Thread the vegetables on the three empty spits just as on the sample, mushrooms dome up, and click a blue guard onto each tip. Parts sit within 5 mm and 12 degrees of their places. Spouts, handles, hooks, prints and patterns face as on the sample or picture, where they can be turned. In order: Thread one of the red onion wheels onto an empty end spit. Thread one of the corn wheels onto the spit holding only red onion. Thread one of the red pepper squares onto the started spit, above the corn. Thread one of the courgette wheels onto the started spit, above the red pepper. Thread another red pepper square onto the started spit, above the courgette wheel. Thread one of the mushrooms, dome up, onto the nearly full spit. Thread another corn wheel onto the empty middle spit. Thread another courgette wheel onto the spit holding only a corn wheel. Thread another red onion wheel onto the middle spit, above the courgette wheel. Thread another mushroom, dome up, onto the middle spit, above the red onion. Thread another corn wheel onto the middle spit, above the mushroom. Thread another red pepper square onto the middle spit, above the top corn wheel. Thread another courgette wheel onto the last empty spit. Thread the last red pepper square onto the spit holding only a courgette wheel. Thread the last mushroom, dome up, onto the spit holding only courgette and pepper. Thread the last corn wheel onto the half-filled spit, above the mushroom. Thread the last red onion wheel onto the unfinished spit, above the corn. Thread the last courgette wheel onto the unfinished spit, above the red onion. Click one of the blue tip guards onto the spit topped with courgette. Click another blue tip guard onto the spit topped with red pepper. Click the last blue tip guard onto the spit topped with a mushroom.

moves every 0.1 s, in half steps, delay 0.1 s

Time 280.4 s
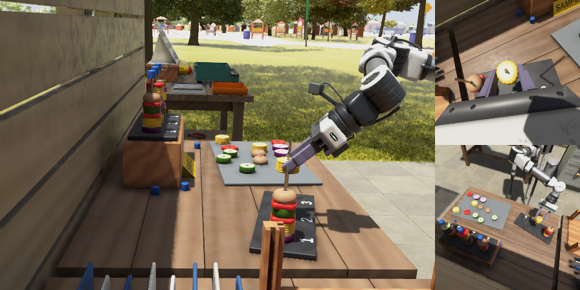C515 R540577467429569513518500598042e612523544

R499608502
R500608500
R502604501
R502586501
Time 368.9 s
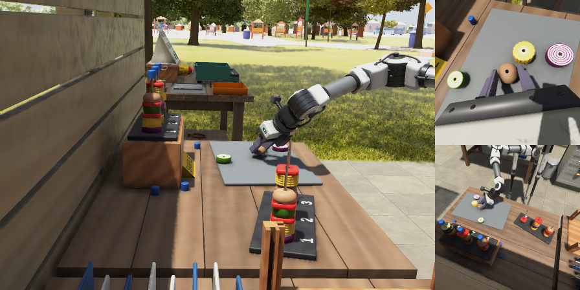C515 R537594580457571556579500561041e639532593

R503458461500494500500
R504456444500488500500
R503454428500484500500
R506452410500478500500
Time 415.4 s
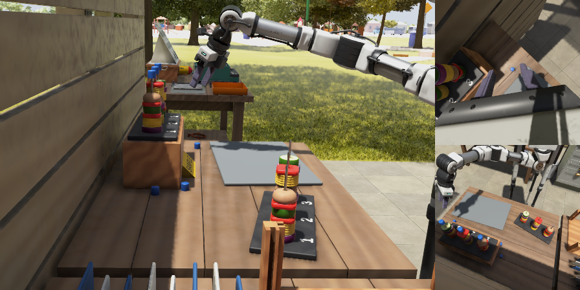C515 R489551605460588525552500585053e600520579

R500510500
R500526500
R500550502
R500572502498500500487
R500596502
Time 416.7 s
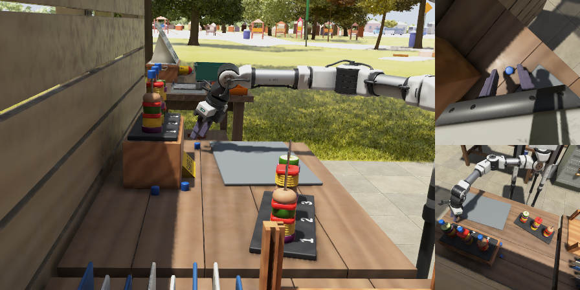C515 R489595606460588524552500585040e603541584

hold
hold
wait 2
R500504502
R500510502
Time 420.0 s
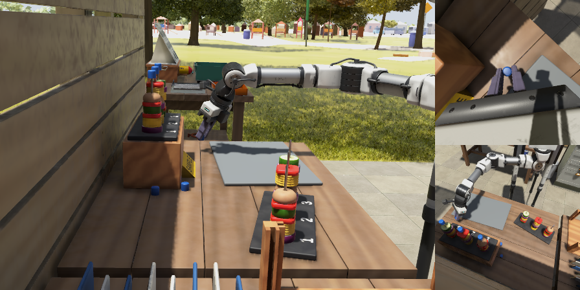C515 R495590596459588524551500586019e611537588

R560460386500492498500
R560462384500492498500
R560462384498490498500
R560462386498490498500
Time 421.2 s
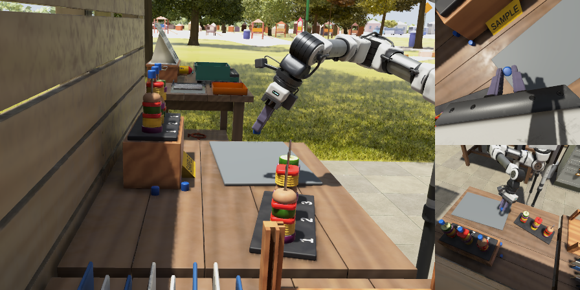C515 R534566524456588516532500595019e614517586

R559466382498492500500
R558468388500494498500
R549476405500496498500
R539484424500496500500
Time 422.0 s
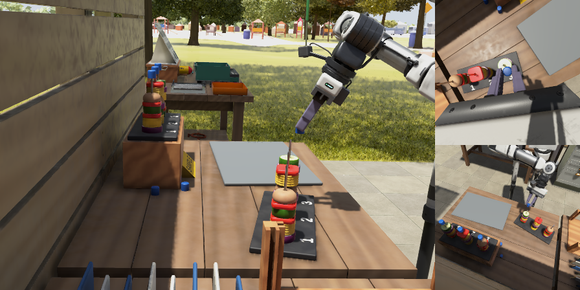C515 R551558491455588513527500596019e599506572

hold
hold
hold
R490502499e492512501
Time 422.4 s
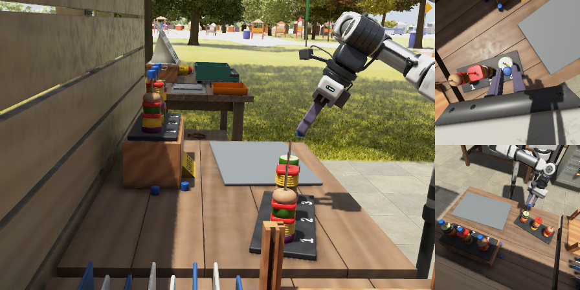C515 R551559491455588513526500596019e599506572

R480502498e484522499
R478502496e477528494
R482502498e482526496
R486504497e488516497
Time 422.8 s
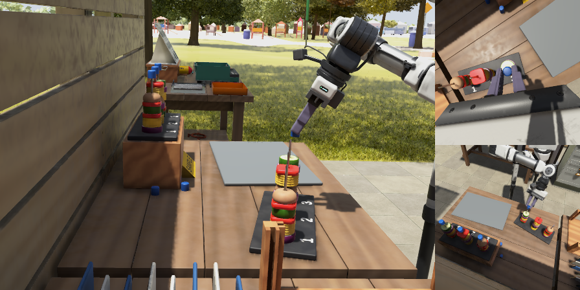C515 R547559490455588513526500596019e595511571

R488506499
R494510499
R498512498
R500512500
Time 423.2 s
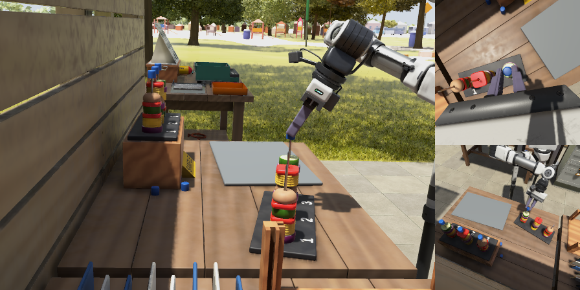C515 R546561490455588513526500596019e594512571

R500512500
hold
hold
hold
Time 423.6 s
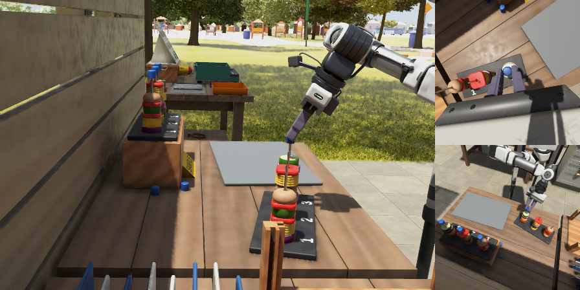C515 R546563490455588513526500596019e593513571

R500506500
R500512500
R500516500
R500518500
R500526500
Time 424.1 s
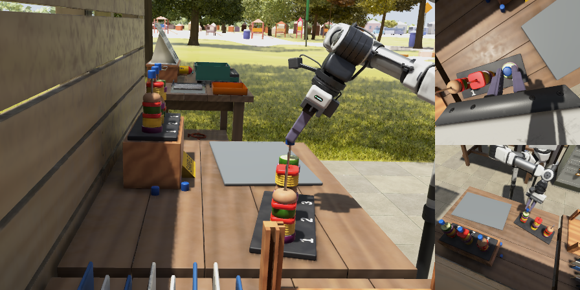C515 R546564490454588513527500596019e593513571

R500532500
R500534500
R500534500
R500530500
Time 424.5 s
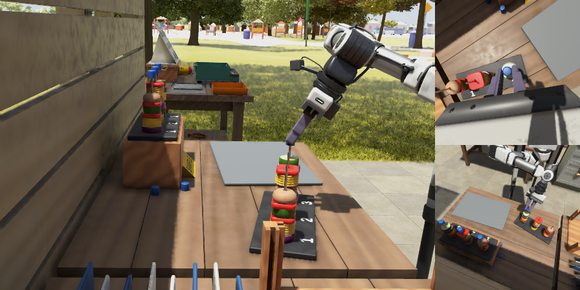C515 R546565490452587513526500596020e593514571

hold
hold
R500516500
R500506500
R500500500
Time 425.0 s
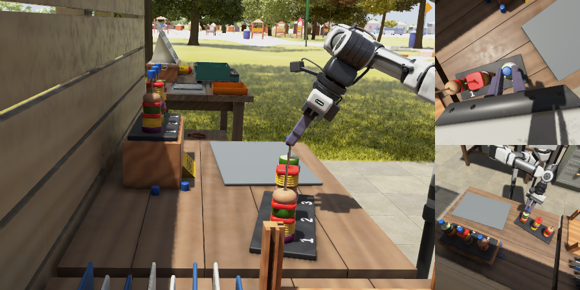C515 R546566490453587513526500596019e593514571

R500494500
hold
hold
R500500500
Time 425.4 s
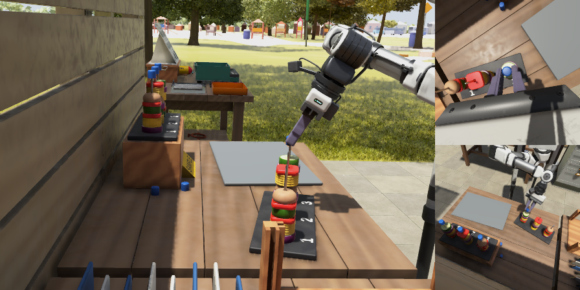C515 R546566490455588513526500596019e593514571

hold
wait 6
R500500500500500500521
hold
hold
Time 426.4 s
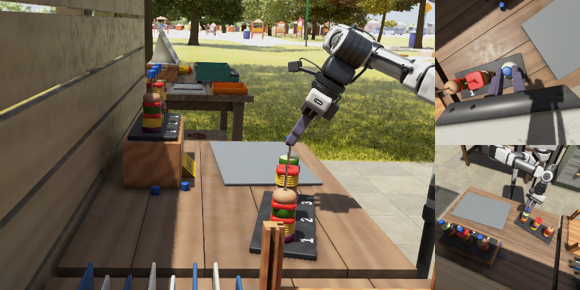C515 R546566490455588513526500596019e593514571

hold
hold
hold
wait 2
R500484500
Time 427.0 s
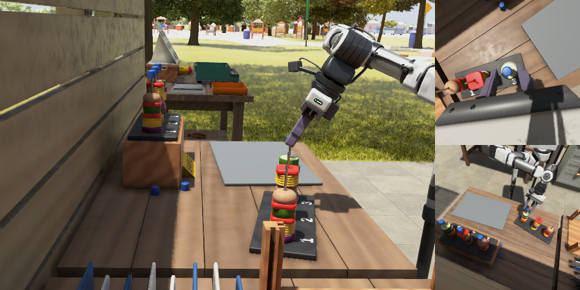C515 R546566490455588513526500596040e593514571

R500470500
R494468503
R486478505
R465498511500502502500
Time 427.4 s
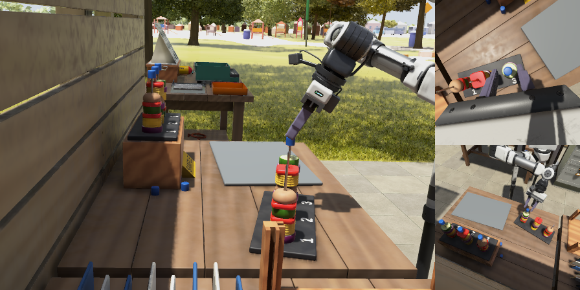C515 R545560491455588512526500596040e594512571

R442518519500504502500
R416538528500506504500
R399550534503506508500
R393558536503508510500
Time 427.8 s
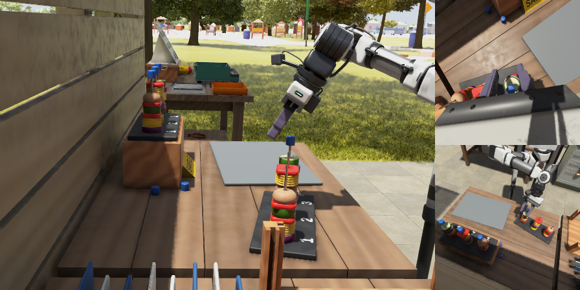C515 R531565495453587514530500596040e592516571

R391562538503508510500
R389566538503510510500
R391566538503510510500
R395566536503508510500
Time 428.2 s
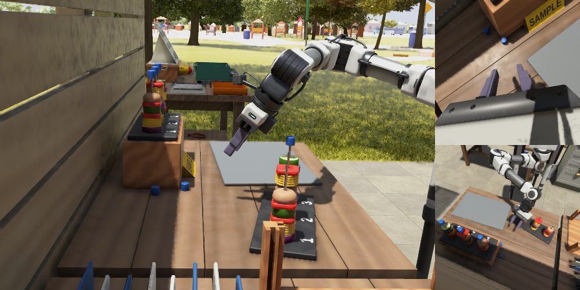C515 R507579503449584520536500593040e585525567

R403564533503506508500
R422556527
R446546519502502504500
R469530509
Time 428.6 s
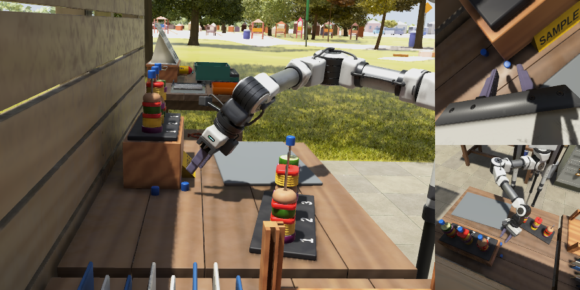C515 R489591509447582523540500592040e580533563

R486518503
R496508500
hold
hold
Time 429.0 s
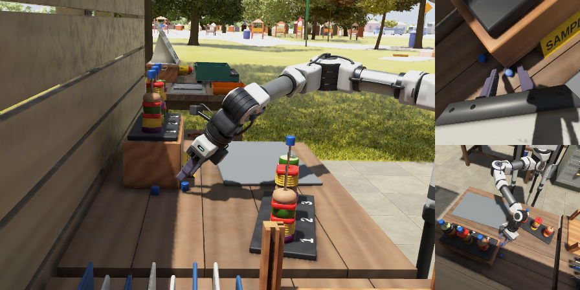C515 R486595510446581524540500592040e579534562

R500502500
R498506502
R498510502
R500512502
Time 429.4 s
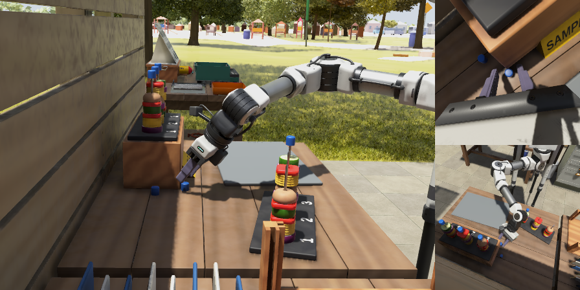C515 R486596511446581524540500592040e579535562

R500512502
R500512502
R500512500
R500512500
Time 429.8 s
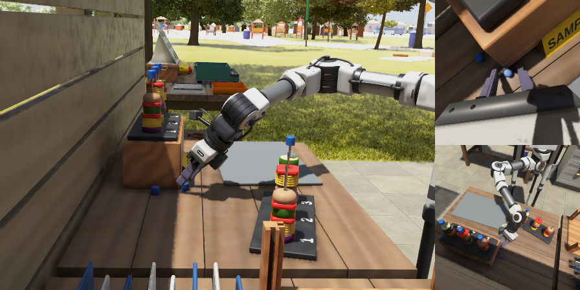C515 R486599511446581524540500592040e579536562

R500512500
R500512500
R500508500
R500504500
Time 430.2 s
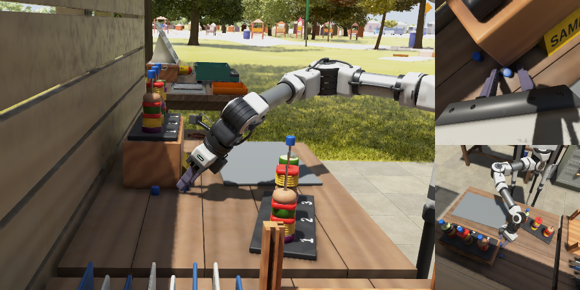C515 R486601511446581524540500592040e579538562

hold
R500500500500500500460
hold
hold
hold
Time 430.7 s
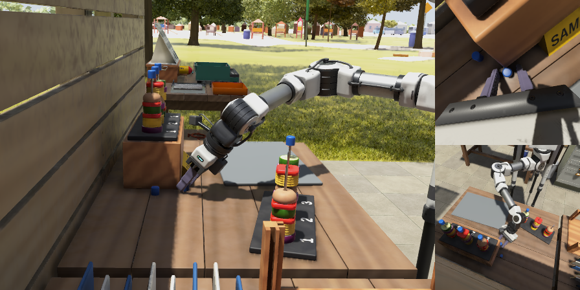C515 R486601511446581524540500592023e579538562

hold
hold
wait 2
R500488500
R500476500
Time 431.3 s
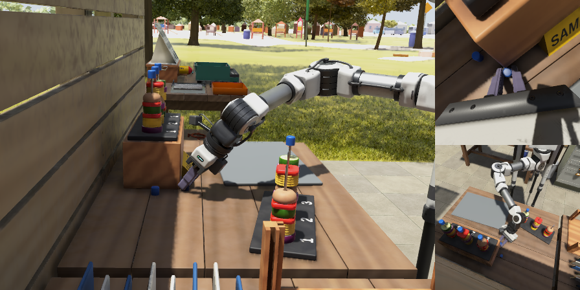C515 R486601511446581524540500592019e579537562

R506466497
R513460491500498500500
R530452477500496500500
R551444463500492500500
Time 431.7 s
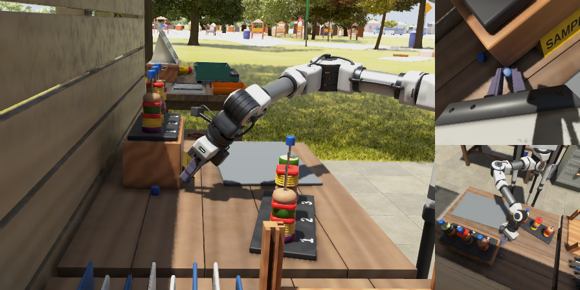C515 R488593509446581523539500592019e580533563

R570436451500490500500
R583430444500488498500
R589426438500484498500
R590428435500482498500
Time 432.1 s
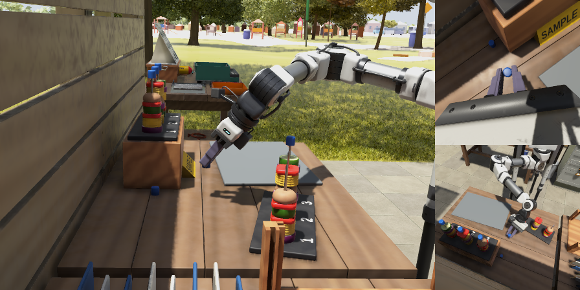C515 R503579499444581519531500595019e584524565

R590430435500482500500
R590432435500482500500
R592434435500484498500
R591440437500484498500
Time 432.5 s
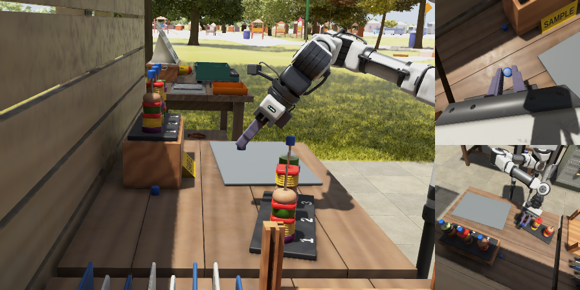C515 R523564485442581511518500598019e586515564

R581450442500486498500
R571462447500490500500
R562476456500494500500
R551488463500494498500
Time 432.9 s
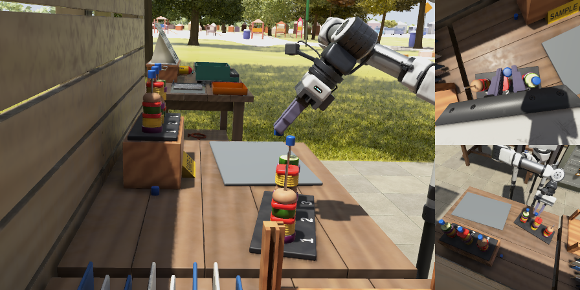C515 R540554474441581506510500600019e585508560

R538504472
R526516479
R515522489
R508520495
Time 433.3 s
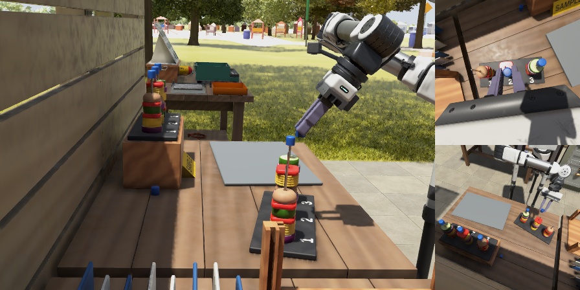C515 R547556468442581505508500600019e583507556

R502516500
R500512500
hold
hold
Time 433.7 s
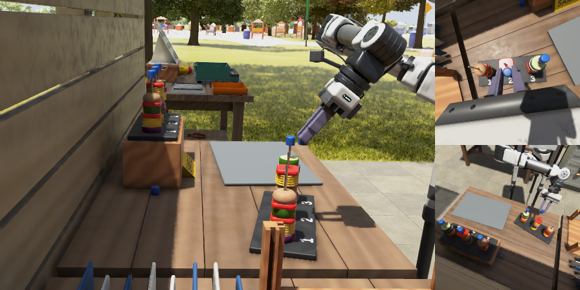C515 R548559468442581505508500600019e582508556

hold
R490502499
R480502498
R476504496
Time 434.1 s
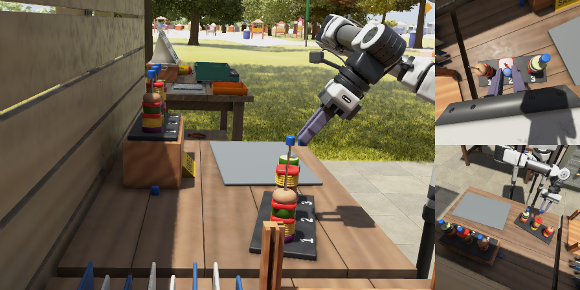C515 R546559468442581505508500600019e582509556

R476504496
R480502496
R486504497
R490506499
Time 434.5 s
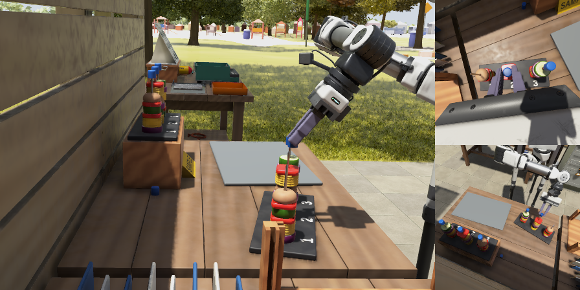C515 R542560467442581505508500600019e581510555

R494510499
R498512498
R500512500
R500510500
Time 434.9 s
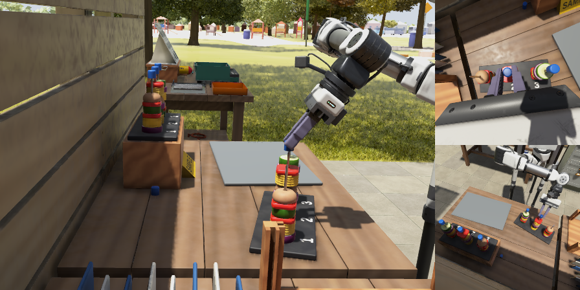C515 R541562467442581505508500600019e580511555

R500510500
hold
hold
hold
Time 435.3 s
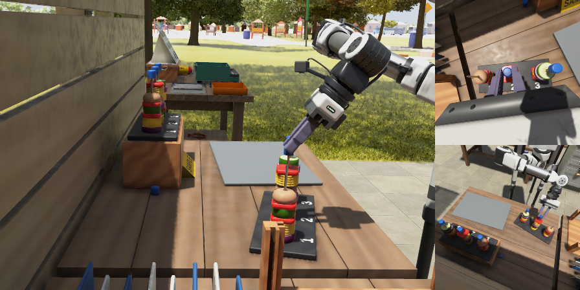C515 R541563467442581505508500600019e580511555

R500506500
R500512500
R500516500
R500520500
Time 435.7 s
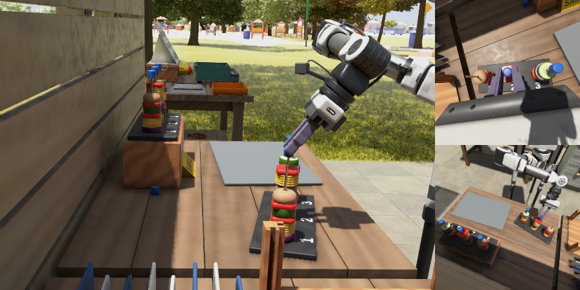C515 R541564467441581505508500600019e580512555

R500528500500500498500
R500532500
R500536500
R500536500
